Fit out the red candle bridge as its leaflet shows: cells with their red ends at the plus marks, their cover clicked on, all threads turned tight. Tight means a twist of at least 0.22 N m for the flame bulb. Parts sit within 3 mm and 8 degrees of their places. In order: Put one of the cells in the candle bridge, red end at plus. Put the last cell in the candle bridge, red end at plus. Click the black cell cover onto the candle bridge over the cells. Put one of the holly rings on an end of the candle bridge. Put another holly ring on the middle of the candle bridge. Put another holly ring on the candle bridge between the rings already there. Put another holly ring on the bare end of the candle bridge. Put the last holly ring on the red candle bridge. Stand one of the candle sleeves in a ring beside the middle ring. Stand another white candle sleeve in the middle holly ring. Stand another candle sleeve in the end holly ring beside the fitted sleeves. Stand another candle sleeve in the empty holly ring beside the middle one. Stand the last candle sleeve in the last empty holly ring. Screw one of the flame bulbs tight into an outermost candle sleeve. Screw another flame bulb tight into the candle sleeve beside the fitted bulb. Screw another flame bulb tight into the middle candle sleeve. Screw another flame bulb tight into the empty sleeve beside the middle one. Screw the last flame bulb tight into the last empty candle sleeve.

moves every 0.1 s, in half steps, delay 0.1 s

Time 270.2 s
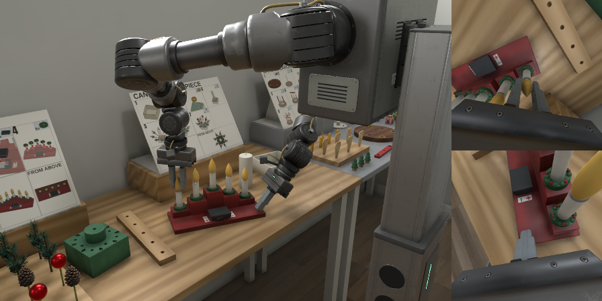C521 R525656530441578479467500594000e584576604 L463634526500600500408500539021e451530477

L500502500498630500500e503472521
L500502500498630500500e502486512
L500502500498630500500
L500502500498630500500e500502498
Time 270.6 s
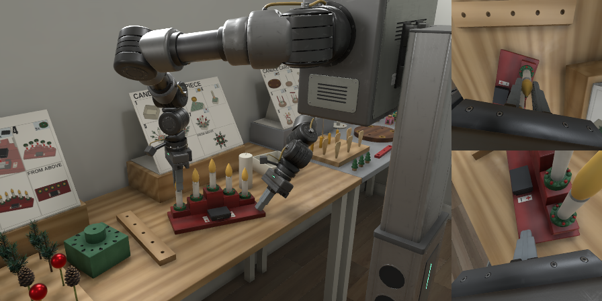C521 R525656530441578479467500594000e584576604 L463634526500600500473500596021e451526480

L500502500500630500500e500508498
L500502500500630500500
L500502500498630500500e501500504
L500502500498630502500
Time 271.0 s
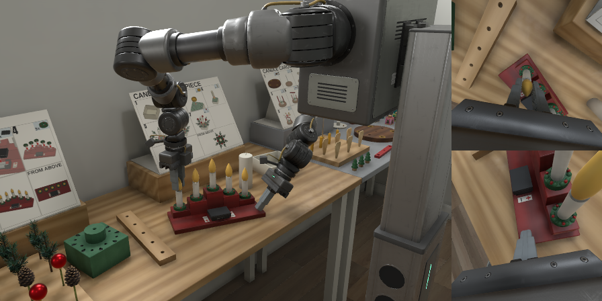C521 R525656530441578479467500594000e584576604 L463634526500600500568500574021e451525481

L500502500500630500500e500504500
L500502500500628500500e500504498
L500502500500628502500e500506498
L500502500500628502500e500504498
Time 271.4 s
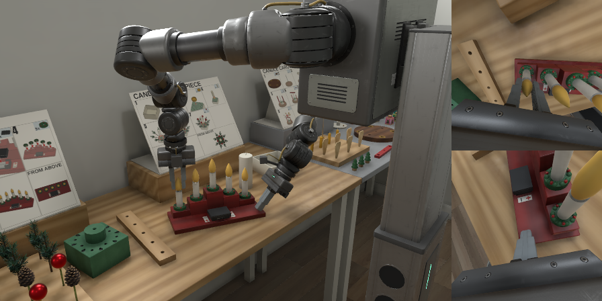C521 R525656530441578479467500594000e584576604 L463634526500600500600500504021e451526480

L500502500500630500500e500502500
L498502500500630500500e500502500
L498502500500622500500e500500500
L498502500500580500500
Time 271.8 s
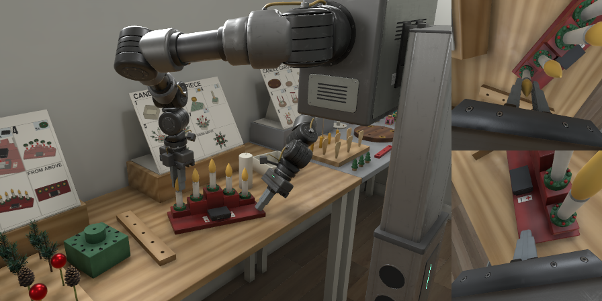C521 R525656530441578479467500594000e584576604 L463634526500600500565500424021e451526481

hold
hold
hold
L498502500500500500510
L498502500500500500508
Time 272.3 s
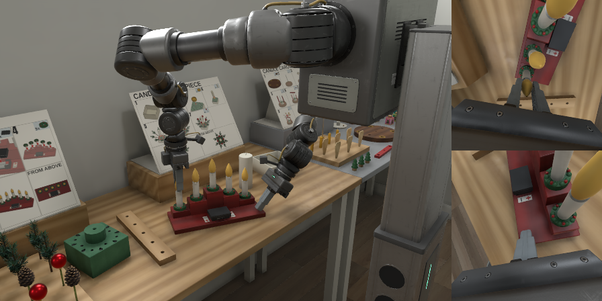C521 R525656530441578479467500594000e584576604 L463634526500600500535500406021e451525481

hold
hold
hold
hold
L500500502500474500500
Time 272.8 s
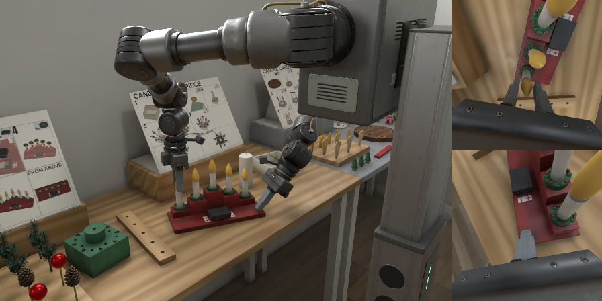C521 R525656530441578479467500594000e584576604 L463634526500600500535500406029e451526481

L500500502500426500500
L500500500500386500500
L500500500500372500500
L500500500500370502500
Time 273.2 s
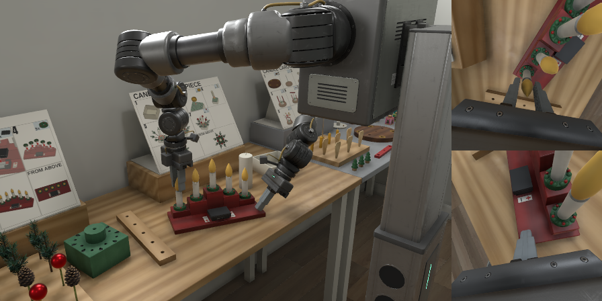C521 R525656530441578479467500594000e584576604 L463634526500600500571499430029e451528479

L500502500500370502500
L500502500500370500500
L500500502500370500500e502522488
L500500500500372500500
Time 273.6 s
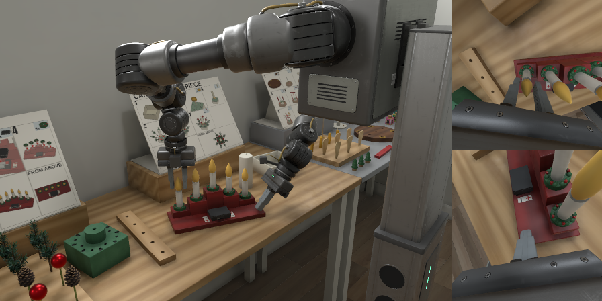C521 R525656530441578479467500594000e584576604 L463634526500600500597500523029e451535475

L500500500500370500500
L500502500500372500500
L500502502500370500500e503520492
L500500502500370500500
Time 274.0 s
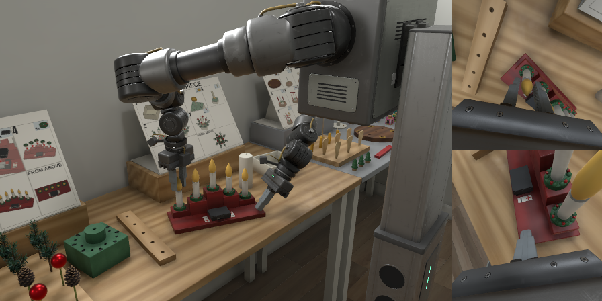C521 R525656530441578479467500594000e584576604 L463634526500600500543500590029e452540473

L500500500500370500500e500502500
L500500500500372500500
L500500500500370500500e499496504
L500500500500370500500
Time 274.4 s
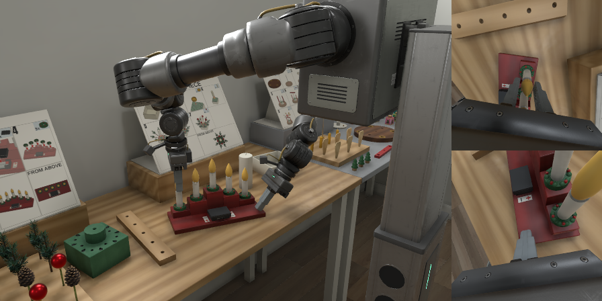C521 R525656530441578479467500594000e584576604 L463634526500600500456500590029e452541472

L498500502500370500500e499492506
L500502500500372500500
L500500502500370500500e500496502
L500500500500370498500e500500500
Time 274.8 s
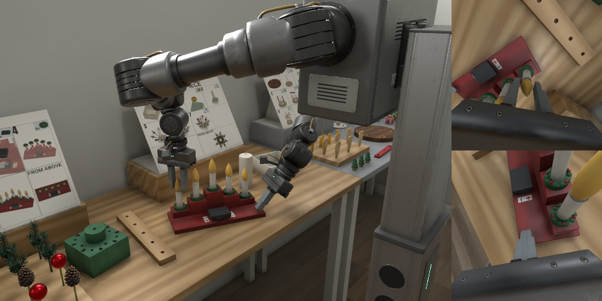C521 R525656530441578479467500594000e584576604 L463634526499600500405499532029e452541472

L498500500500370498500e499492506
L500500500500398500471
L500500500500446500500
hold
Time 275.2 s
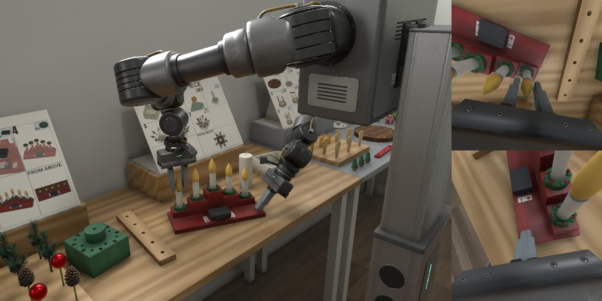C521 R525656530441578479467500594000e584576604 L463634526500600500416500446022e452541472

hold
L500502500500528500500e499490508
L500502500500576500500
L500502500500612500500
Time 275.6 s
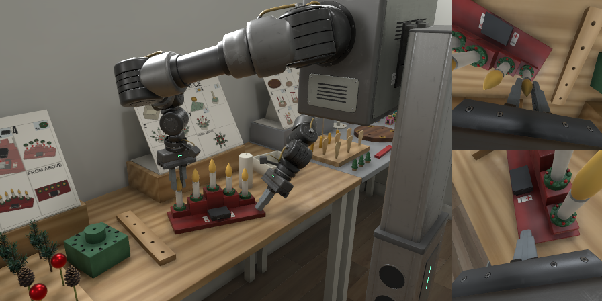C521 R525656530441578479467500594000e584576604 L463634526500600500411500455021e452539473

L500502500500626500500e498476516
L500502500498628500500
L500502500498630500500
L500502500500632500500
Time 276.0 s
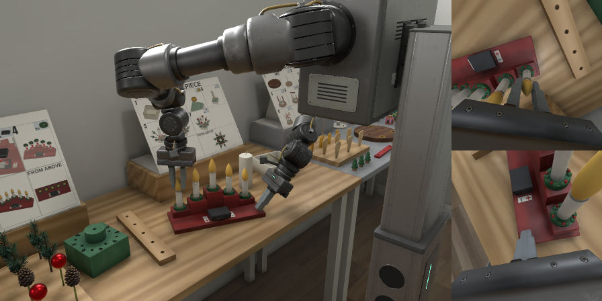C521 R525656530441578479467500594000e584576604 L463634526500600500408500538021e451534475

L500502500500630500500e499472518
L500502500500630500500
L500502500500630500500
L500502500500628500500
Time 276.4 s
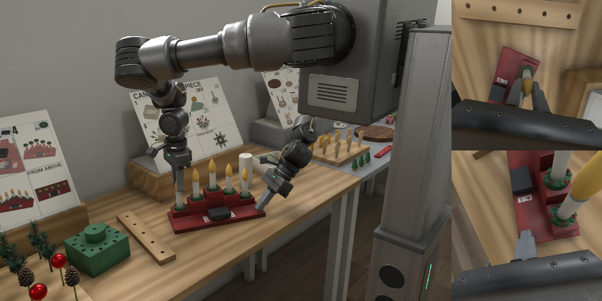C521 R525656530441578479467500594000e584576604 L463634526500600500463500593021e451530478

L500502500500628500500
L500502500500630500500e502486512
L500502500500630500500e501492506
L500502500500630500500e500500500
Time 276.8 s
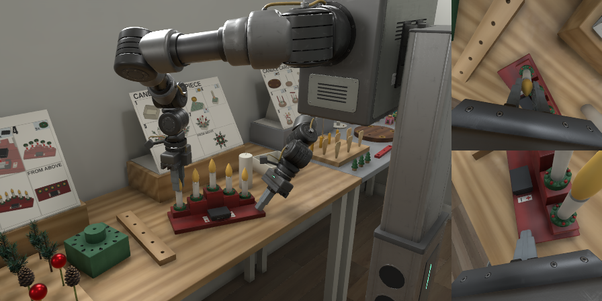C521 R525656530441578479467500594000e584576604 L463634526500600500559500581021e451526481

L500502500500630500500e500506498
L500502500500628500500
L500502500500630500500e500500500
L500502500500630500500e500502500
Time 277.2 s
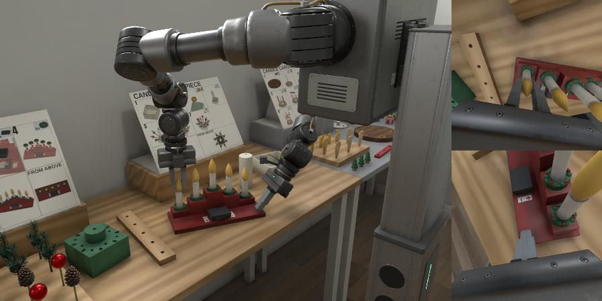C521 R525656530441578479467500594000e584576604 L463634526500600500599500515021e451526481

L500502500500630500500e499508494
L500502500500630500500e500504498
L500502500500630500500e500500500
L500502500500604500500
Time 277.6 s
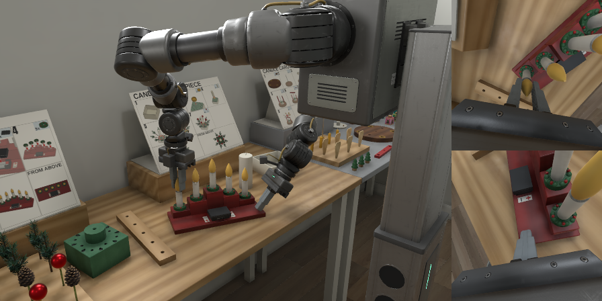C521 R525656530441578479467500594000e584576604 L463635526500600500574500432021e451526481

L500502500500556500500
hold
hold
hold
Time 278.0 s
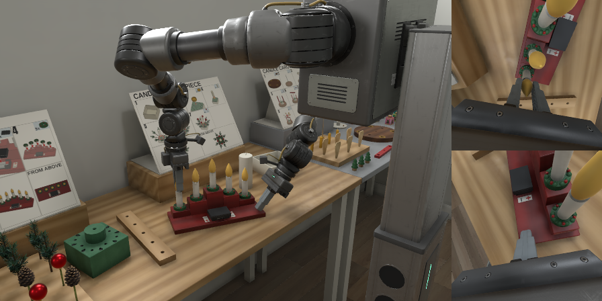C521 R525656530441578479467500594000e584576604 L463635526500600500535500406021e452525481

L500502500500500500510
L500502500500500500508
hold
hold
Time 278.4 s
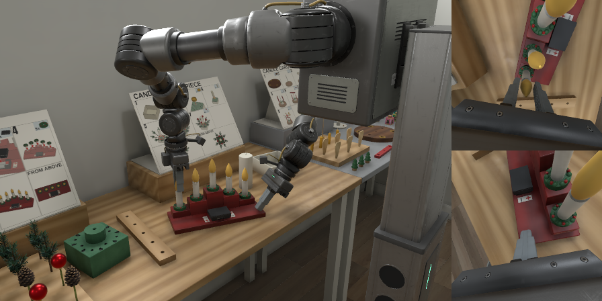C521 R525656530441578479467500594000e584576604 L463635526500600500535500406029e452525481

L498500502500472500500
L500500502500424500500
L500500500500388500500
L500500500500372500500
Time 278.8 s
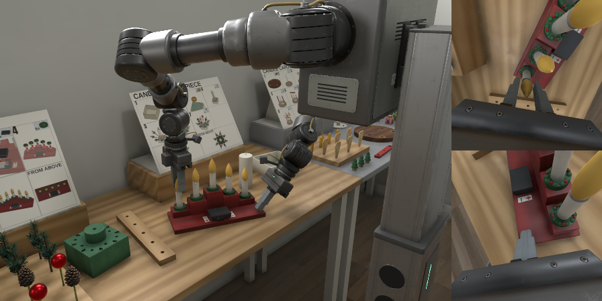C521 R525656530441578479467500594000e584576604 L463635526500600500571500430029e451528479

L498500500500370500500
L498500500500370500500
L498500500500372500500
L500502500500372500500
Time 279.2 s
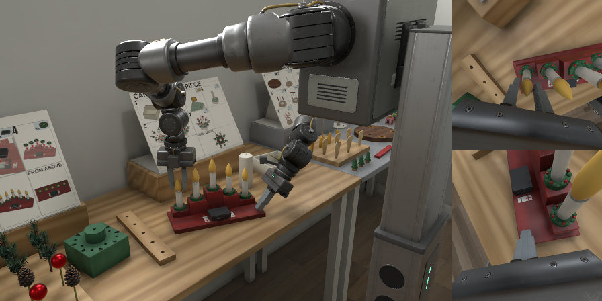C521 R525656530441578479467500594000e584576604 L463635526500600500599500511029e451534476

L502502500500370500500
L500500502500370502500e503520492
L500500502500370502500
L500500502500370500500
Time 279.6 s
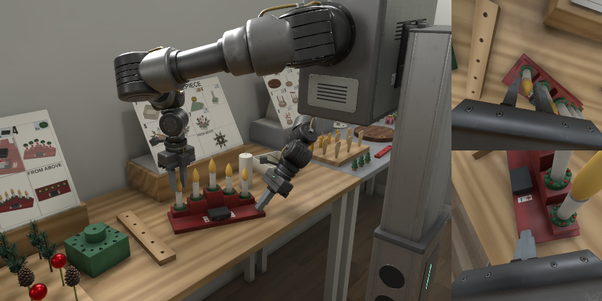C521 R525656530441578479467500594000e584576604 L463635527500600500552500585029e452539474

L500502500500372500500
L498500500500370500500e501506496
L500500500500370500500
L500500500500370500500e499494504
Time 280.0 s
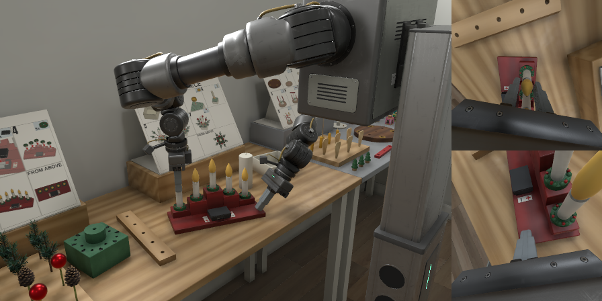C521 R525656530441578479467500594000e584576604 L463635526500600500477500597029e452542472

L500502500500370500500
L500500502500372500500e499492506
L500502500500368498500e500498502
L500500502500370500500e500498500
